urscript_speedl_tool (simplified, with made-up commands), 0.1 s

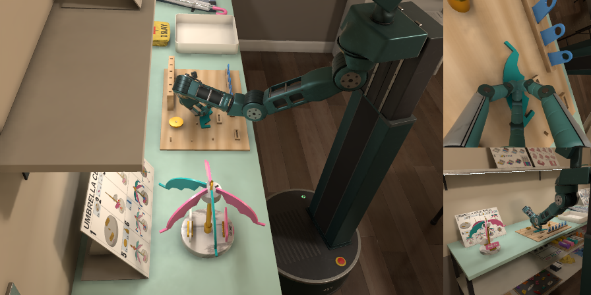R 17 1152 1304, 55 80 23, 62 -21 -76, 0, tips 0 -6 151, 6 3 152, -5 3 152. Base. Camera 1183, 5 72 69, 100 -7 0

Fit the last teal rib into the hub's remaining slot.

speedl(in_tool([0.007, 0.002, -0.129, 0.00, 0.00, 0.00]), a=5)
rq_move(184)
set_thumb([0.000, 0.000, 0.000])
set_index([0.000, 0.000, 0.000])
set_middle([0.000, 0.000, 0.000])
set_base([0.000, 0.000, 0.00])
